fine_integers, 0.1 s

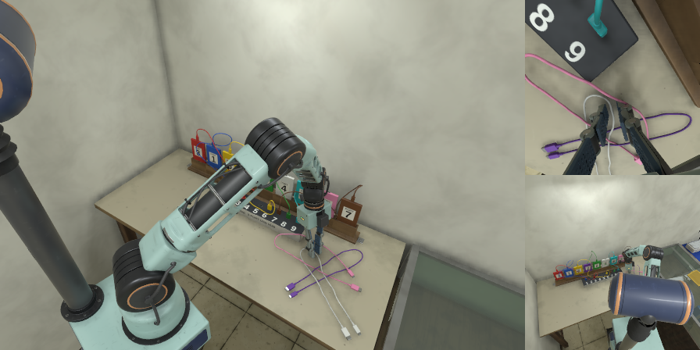R 543 -93 23, -5 -22 -97, 98 -22 0, 19. Base. Camera -70 -405 865, 57 53 -62, 70 -71 3
54295,-9262,2304,23362,18642,-2608,1898,0,0,0

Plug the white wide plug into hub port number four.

54238,-9358,2112,23363,18633,-2636,1596,4,15,-1
